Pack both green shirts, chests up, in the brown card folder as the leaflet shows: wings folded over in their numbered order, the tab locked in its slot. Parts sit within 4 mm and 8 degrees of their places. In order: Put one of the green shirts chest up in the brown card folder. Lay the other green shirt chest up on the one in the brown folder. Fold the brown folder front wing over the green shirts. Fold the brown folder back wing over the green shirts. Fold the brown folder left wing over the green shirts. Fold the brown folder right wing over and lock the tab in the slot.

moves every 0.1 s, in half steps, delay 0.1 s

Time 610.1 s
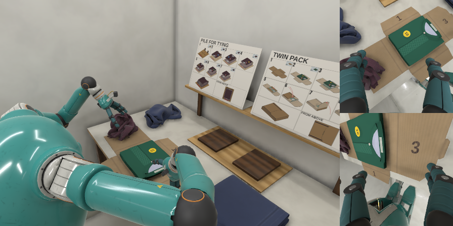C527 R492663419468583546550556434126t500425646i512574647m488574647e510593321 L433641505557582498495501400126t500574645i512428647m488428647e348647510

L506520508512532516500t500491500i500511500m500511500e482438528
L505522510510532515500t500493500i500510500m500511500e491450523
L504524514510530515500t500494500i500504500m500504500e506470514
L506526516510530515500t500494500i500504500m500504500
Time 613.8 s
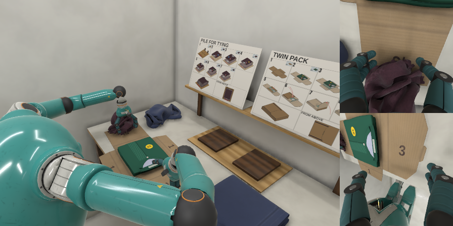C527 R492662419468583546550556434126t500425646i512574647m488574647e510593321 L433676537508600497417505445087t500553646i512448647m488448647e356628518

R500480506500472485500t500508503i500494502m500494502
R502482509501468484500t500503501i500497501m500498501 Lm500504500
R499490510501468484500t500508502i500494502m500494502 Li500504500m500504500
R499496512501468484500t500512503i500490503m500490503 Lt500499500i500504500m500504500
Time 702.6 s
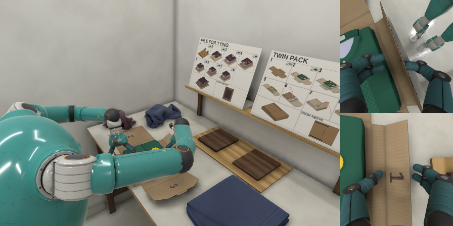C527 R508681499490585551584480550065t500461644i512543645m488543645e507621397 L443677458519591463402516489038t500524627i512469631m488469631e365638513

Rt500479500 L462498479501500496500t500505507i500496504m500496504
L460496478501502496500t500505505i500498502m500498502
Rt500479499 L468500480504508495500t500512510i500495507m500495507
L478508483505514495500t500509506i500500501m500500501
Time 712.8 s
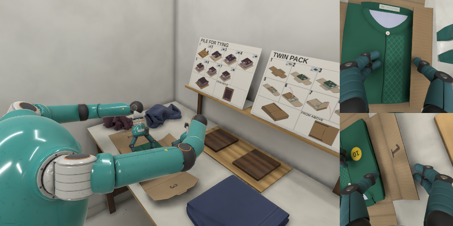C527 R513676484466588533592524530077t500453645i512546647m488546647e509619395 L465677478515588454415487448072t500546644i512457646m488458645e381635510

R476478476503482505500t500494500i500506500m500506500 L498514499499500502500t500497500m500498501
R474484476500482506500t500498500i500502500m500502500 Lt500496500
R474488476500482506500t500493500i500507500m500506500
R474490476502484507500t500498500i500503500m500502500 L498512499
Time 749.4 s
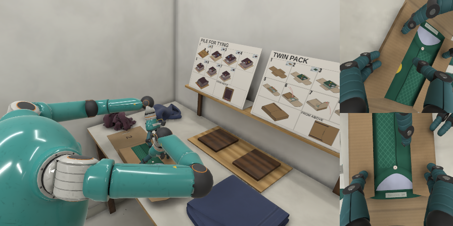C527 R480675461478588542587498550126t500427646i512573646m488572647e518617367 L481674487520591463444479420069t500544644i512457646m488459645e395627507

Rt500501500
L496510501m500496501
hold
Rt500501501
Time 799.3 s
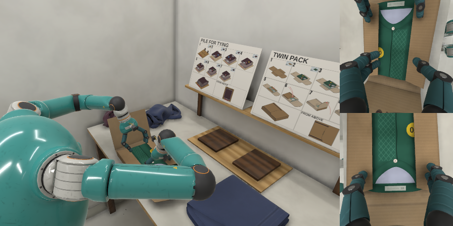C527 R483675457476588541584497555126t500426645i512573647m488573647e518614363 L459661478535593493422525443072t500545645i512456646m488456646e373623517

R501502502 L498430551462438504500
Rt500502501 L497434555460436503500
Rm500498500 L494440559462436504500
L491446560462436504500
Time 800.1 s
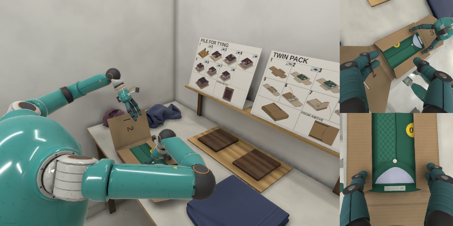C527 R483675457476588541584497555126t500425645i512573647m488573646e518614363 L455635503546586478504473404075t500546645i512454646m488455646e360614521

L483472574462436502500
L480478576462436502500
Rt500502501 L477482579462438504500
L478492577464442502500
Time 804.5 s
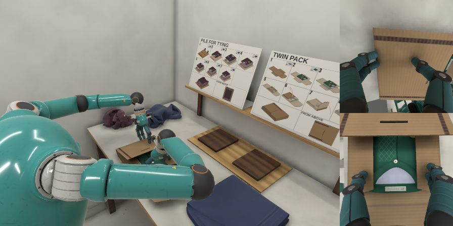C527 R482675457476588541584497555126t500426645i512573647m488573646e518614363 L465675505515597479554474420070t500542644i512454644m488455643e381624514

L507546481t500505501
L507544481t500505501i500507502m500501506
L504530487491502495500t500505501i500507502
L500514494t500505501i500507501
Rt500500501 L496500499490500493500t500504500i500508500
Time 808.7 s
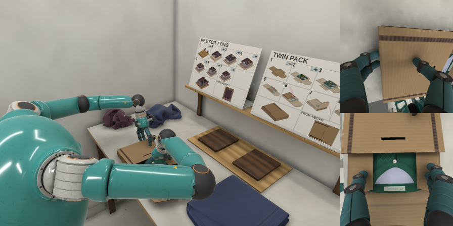C527 R483675457476588541584497555126t500426646i512573647m488573647e518614363 L465678503513597481554476419071t500545644i512457645m488457645e382624514

hold
hold
Rt500500499
L501504498503500503500
L501506498505500504500m500501499
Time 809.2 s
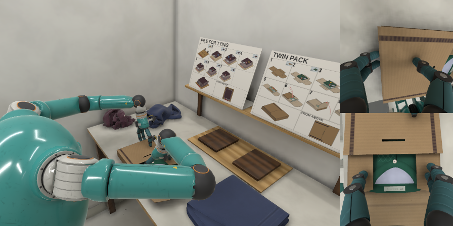C527 R483675457476588541584497555126t500426646i512573647m488573647e518614363 L465678503512598482554478419070t500544644i512457645m488457645e383624514

Rm500500499 L503506497505500504500
R502500499 L503506497505500504500
R504494495
R509484490t500500501m500501500
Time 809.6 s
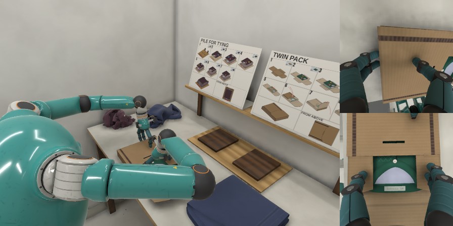C527 R483675456476588541584497555126t500426645i512573647m488572646e518614363 L466679503510598486554483418070t500544644i512456645m488456645e384623513

R519474476 Lt500500501m500502500
R528468460t500505501i500496500m500494501
R537472444t500512500i500488500m500487500 Li500501500m500502501
R544480434m500488500
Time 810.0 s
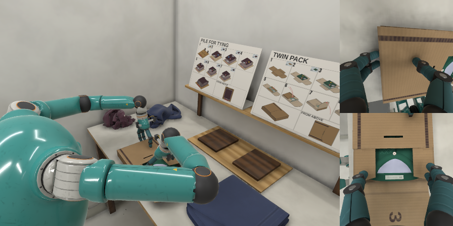C527 R487670451477588541584497555126t500427646i512572647m488572647e519610356 L466679503510598486554482418070t500544644i512456645m488457645e384623513

R546488428t500509499i500490499m500489499
R544492427t500507500i500490500m500489500
R542498425t500506500i500489500m500488500
R544504425498500501500t500506500i500488500m500488500
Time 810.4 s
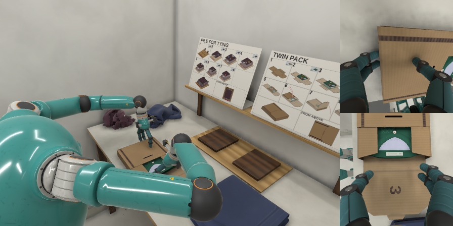C527 R496666436477588541584496555101t500440646i512558647m488557646e517603339 L466679503510598486554482418070t500544644i512456645m488457645e384623513

R542510425t500506500i500489499m500494500 Lm500502500
R539512430t500507500i500496500m500495500
R523508457t500508500i500495499m500496499
R508504488t500509499i500497499
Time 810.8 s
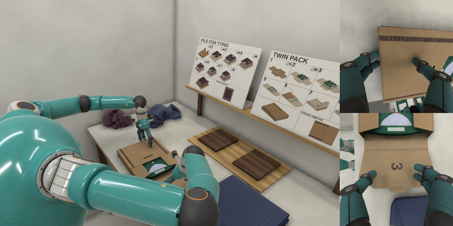C527 R506668418476588541584497555081t500448646i512546646m488546647e512596325 L466679503510598486554482418070t500544644i512457645m488457646e384623513

R502502501t500504500i500492500m500494500
Rt500499500i500499500m500499500
Rt500502499
R501500498498506501500t500508500i500495499m500495499
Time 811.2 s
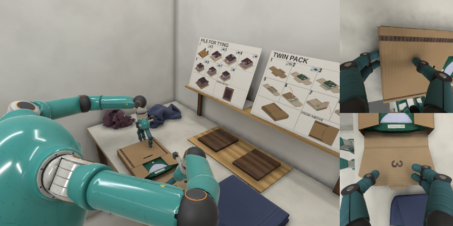C527 R506668418476588541583497555072t500453646i512541646m488541646e511596323 L466679503510598486554482418070t500544644i512457645m488457645e384623513

R498496493484524506500t500519498i500487498m500487498
R494492486471540513500t500501499i500501499m500502499e504486514
R490492483467548513500i500506500m500506500e506490516 Le503508497
R491494481465550513500t500491500e507496519 Lt500500499
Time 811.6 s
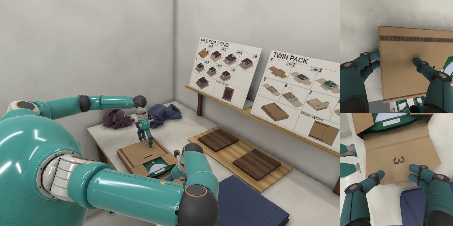C527 R505667415478592533593509536056t500463644i512536645m488536645e512594325 L466679503510598486554483418070t500544644i512457645m488457646e384623513

R488500482465548513500 Lm500502499
R488500484465548513500
R486506484465550513500 Lt500499500
R487510482465550513500
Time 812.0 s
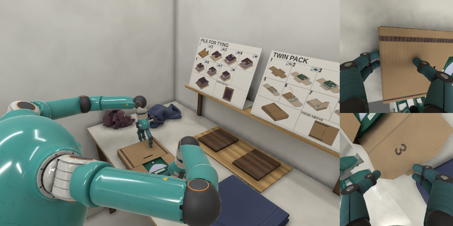C527 R502667411478596515597523495069t500456644i512543645m488543645e513594329 L466679503510598486554483418071t500545643i512457645m488457645e385624513

R484516483465550513500 Lt500498501
R484524485466546511500
R486538490471538506500 Lm500502500
R494546498479528502500 Lt500498501
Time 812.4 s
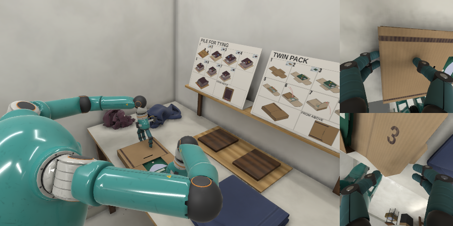C527 R498671407472596499586525455070t500456644i512543645m488543645e516597334 L466679503510598486554482418070t500545644i512457645m488457645e385624513

R510542509486514498500 Lm500501501
R521532521493502496500
R515516515497500497500
hold
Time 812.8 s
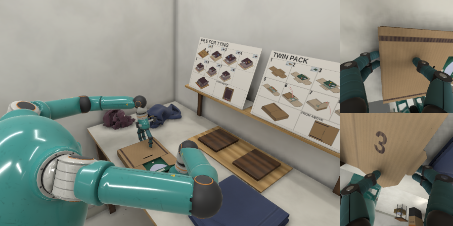C527 R500680409472596493581519445070t500456644i512543645m488543645e518603341 L466679503510598486554482418070t500544644i512457645m488457645e385624513

R502500501 L498506499503500503500t500498500m500502500
hold
hold
hold
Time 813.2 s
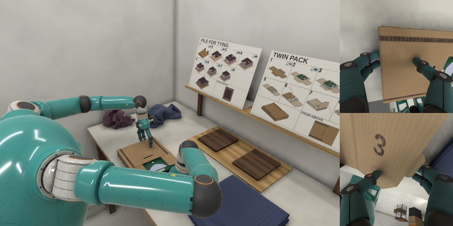C527 R501680409473596493581519445070t500456644i512543645m488543645e518604342 L466679503510599486554483418070t500545644i512457645m488457646e385624513

Lt500497500
hold
hold
R500500500
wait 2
R511504512
R521508523499498498500 Lm500502499
R513512518496498493500
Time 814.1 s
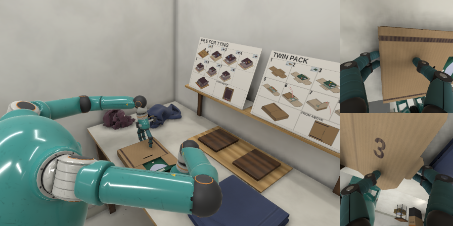C527 R502680411473596493581519445070t500456644i512543645m488543645e518604343 L466679503510599486554483418070t500544644i512457645m488457646e385624513

R502514509493498488500
R499516504490496483500
R498516501490494483500
R498516499490494483500m500502500
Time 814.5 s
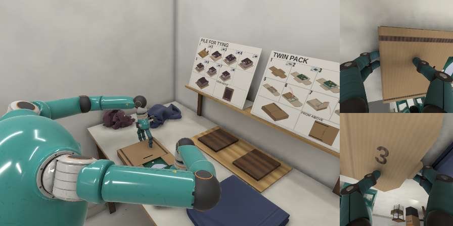C527 R503683412483598486584507446069t500456644i512544645m488542645e519606349 L466679503510599486554483418070t500544644i512457645m488457645e385624513

R496514499490496485500t500499500i500499500m500502500
R496512499493496490500e502500521 Lt500496500
R499510498495498495500i500498500m500501500 Lm500501500
R498508499497498495500i500497500m500499500
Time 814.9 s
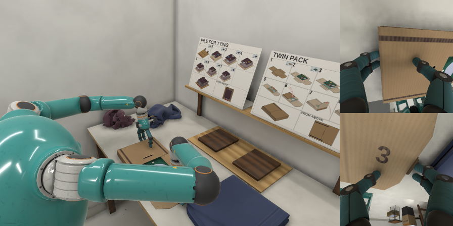C527 R503684413491598482585498448071t500456644i512545645m488543645e519607353 L466679503510599486554483418070t500544644i512457645m488457645e385624513

R495508505495498495500i500496500
R491506508495498495500 Lm500502501
R491506510496498493500
R491508510t500496501i500495500
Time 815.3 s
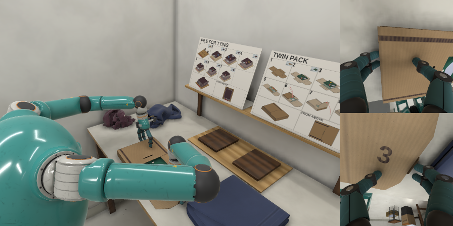C527 R502683413493598480586495449068t500459643i512545645m488543645e519607355 L466679502510599486554483418070t500544644i512457645m488457645e385624513

R493510510t500494501
R495514509t500492502i500494500
R496518507t500490502
R496518507t500488502 L500508500
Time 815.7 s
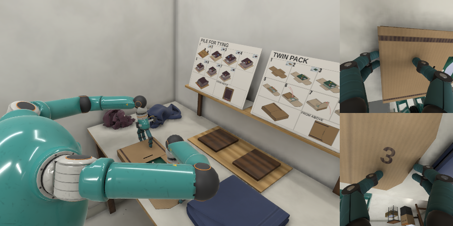C527 R501683414495598479586494449064t500462643i512544646m488543645e519607357 L466679502510599487554483418070t500544644i512457645m488457646e385624513

R496518507t500486502i500494499
R492512512497502497500t500485502
R488504520499502498500t500483502i500493499
R489490518501502502500t500483501 Lm500503499
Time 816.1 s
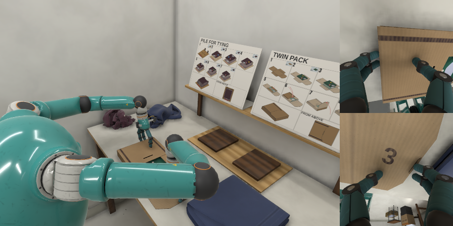C527 R501683416495598479586494449066t500460644i512543645m488543645e519607358 L466679502510599486554483418070t500544644i512456645m488457646e385624513

R493478510503502505500t500487500i500499500
R499478504t500501499i500503500 Lt500496501
Rt500508499
Rt500510499
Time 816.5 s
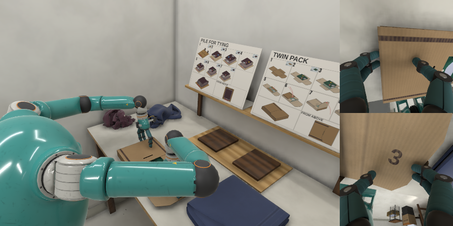C527 R499680418492598481586497448078t500446645i512540645m488543645e519606359 L466679503510599486554483418070t500544644i512457645m488457645e385624513

Rt500507500i500502501
hold
hold
R502486501t500499501i500501501m500501501 Lt500497500
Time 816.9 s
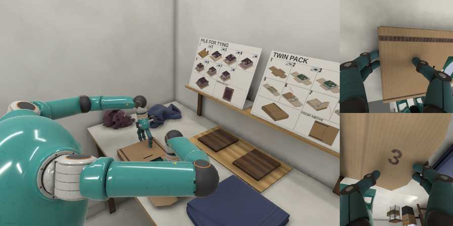C527 R499679418492598481585497448070t500456644i512543645m488543645e519606359 L466679502510599486554483418070t500544645i512457645m488457645e385624513

R500472500501502502500t500497501i500502501m500503501 Lm500503500
R497470489509506513500i500502501
R495478474517512521500m500502501 Li500502500
R495482465519514526500 Lt500497499i500501500
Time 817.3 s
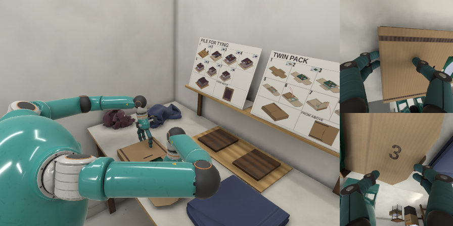C527 R499675417488598484584501446074t500454645i512545646m488545646e519604355 L466679503510599486554483418070t500544645i512457645m488457645e385624513

R494482463519514526500
R494484463521514527500
R493488460521514529500
R496498462521514529500
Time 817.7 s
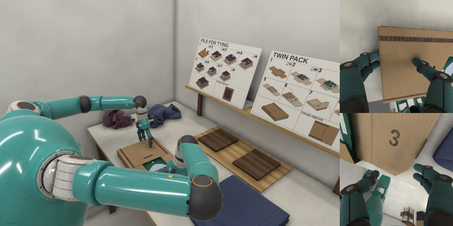C527 R497670409469595502576526440075t500453645i512545647m488546647e516599336 L466679503510599486554483418070t500544644i512457645m488457645e385624513

R499508466521514527500 Li500502500
R506520479519512526500
R509532490518510526500 Lt500497501m500503501
R507534498517508521500
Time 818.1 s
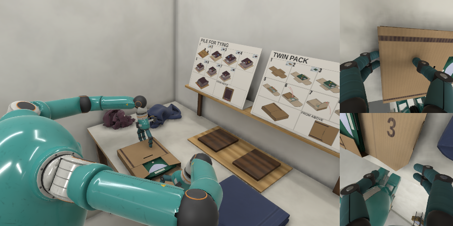C527 R496671403451585520562550439075t500453645i512545647m488546647e511596323 L466679503510599486554483418070t500544644i512457645m488457645e385624513

R501530504514506516500 Lt500496501
R495518511509502511500
R492508514505502505500
R489502516501500502500e504502507 Lm500502500
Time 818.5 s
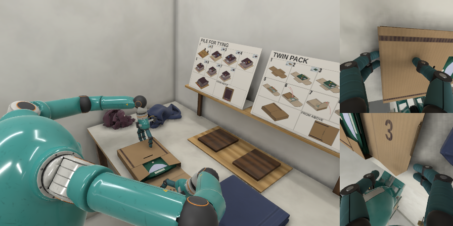C527 R497677405442575532552564443075t500453645i512544646m488546647e511600323 L466679503510599486554483418070t500544644i512457645m488457646e385624513

R487498515i500502500e506500514
R489492516i500503500
R491484516499500498500 Lm500502499
R488474520495500495500i500501500 Lt500496500
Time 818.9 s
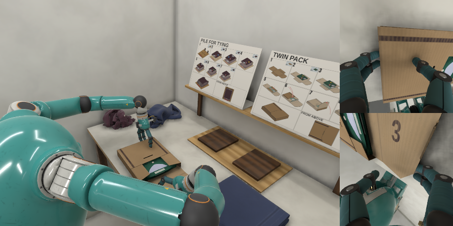C527 R494675408441575532551564443076t500453645i512545646m488546647e512600325 L466679503510599486554483418070t500544644i512457645m488457646e385624513

R485466525493498494500
R480464534
R474462540
R470462546500500500500i500499500 Li500502501
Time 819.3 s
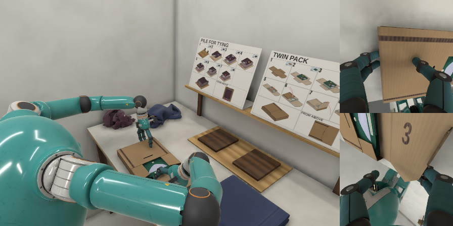C527 R490668414444577529554561441076t500453645i512546646m488546647e513599327 L466679503510599486554483418070t500544644i512457645m488457645e385624513

R469460549
R468454555 Lm500503500
R464450560501502498500 Li500502500
R458452567500504494500
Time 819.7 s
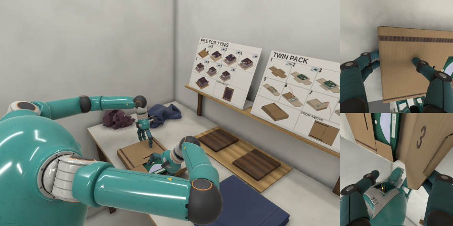C527 R483658425444578529554560441076t500453645i512547646m488546647e516599334 L466679502510599486554483418070t500544644i512457646m488457645e385624513

R452460574499506489500i500498501e514492566 Lt500497499
R449476577499508489500i500497501e512492580
R449490577497508489500 Li500502499
R452506574497510489500
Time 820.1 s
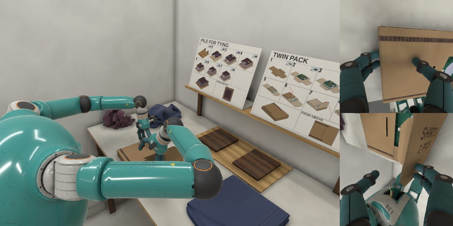C527 R472651441451582530555556438076t500453645i512546647m488546647e519598350 L466679503510599486554483418069t500544644i512457646m488457645e385624513

R455516568498510487500i500497500
R460530559498510487500
R467534551497508489500 Lt500497501
R480524532 Li500501500
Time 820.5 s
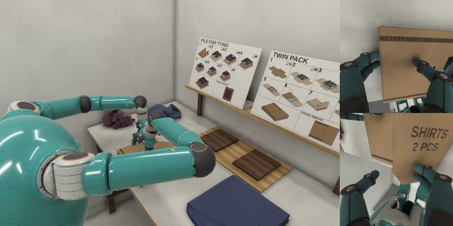C527 R464655454460587530555549433075t500453645i512545647m488546647e519600369 L466679503510599486554483418069t500544643i512457645m488457645e385624513

R492512512501502498500
R499506502 Lt500496501m500502500
hold
Ri500500499
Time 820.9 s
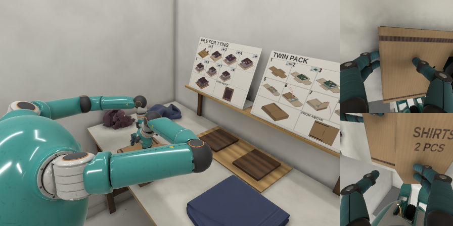C527 R461659458464588530555547431075t500453645i512544647m488546647e518601376 L466679503510599486554483418069t500544644i512457645m488457645e385624513

hold
L498506499500500500500t500497500
R500502500i500501500 L498502501493500496500
L497498503484500491500
R500504500 L498492508481500486500
